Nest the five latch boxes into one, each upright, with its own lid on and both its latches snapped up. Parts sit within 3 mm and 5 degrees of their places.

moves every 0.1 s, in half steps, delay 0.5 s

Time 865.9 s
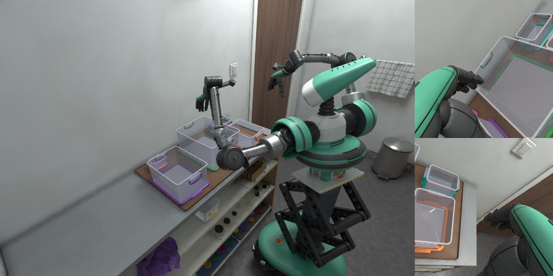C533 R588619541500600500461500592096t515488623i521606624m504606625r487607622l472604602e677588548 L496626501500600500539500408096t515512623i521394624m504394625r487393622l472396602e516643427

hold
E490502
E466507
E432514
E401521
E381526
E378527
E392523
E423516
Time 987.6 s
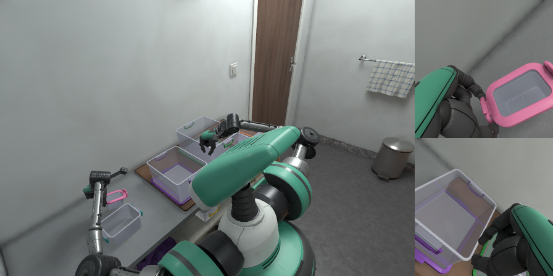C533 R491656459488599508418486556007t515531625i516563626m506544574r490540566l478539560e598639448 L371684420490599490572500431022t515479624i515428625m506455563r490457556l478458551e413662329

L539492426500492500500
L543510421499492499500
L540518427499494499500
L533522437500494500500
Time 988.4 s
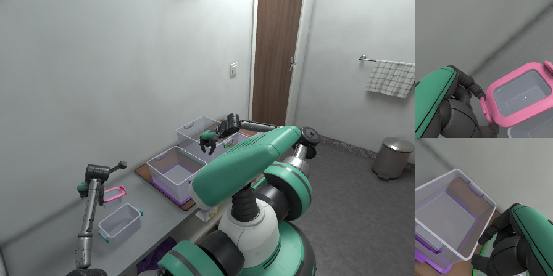C533 R491656459488599508418486556007t515531625i516563626m506544574r490540566l478539560e598639447 L382669400489599491576502436022t515479624i515428625m506455563r490457556l478458551e410661310

L501502499
hold
hold
L503504500500498500500
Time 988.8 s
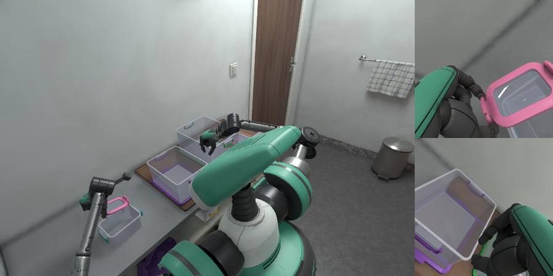C533 R491656459488599508418486556007t515531625i516563626m506544574r490540566l478539560e598639447 L386673391489599491578503437022t515479624i515428625m506455563r490457556l478458551e410663302

L506512500500496500500
L506524500500496500500
L504532499
L501538499500498500500
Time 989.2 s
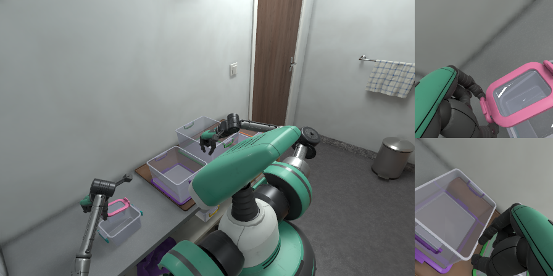C533 R491656459488599508418486556007t515531625i516563626m506544574r490540566l478539560e598639447 L387674390490599490578502438022t515479624i515428625m506455563r490457556l478458551e410663302

L501540499e503508486
L501540499
L500540500
L500540500
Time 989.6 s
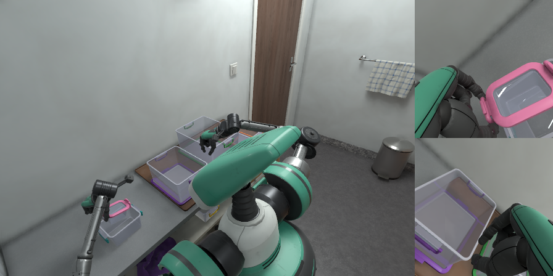C533 R491656459488599508418486556007t515531625i516563626m506544574r490540566l478539560e598639447 L388677390490599490579502439022t515479624i515428625m506455563r490457556l478458551e411665301

L500542500
L501540499
L501540499
L500536500
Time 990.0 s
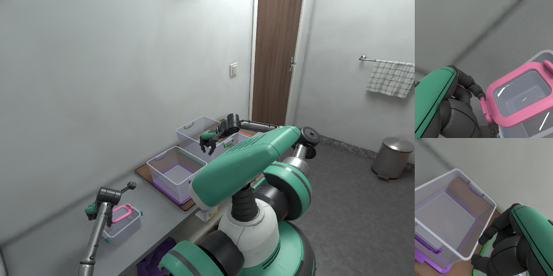C533 R491656459488599508418486556007t515531625i516563626m506544574r490540566l478539560e598639447 L388686390490599490580502440022t515479624i515428625m506455563r490457556l478458551e412667299

L500530500
L500520500
L501512499
hold
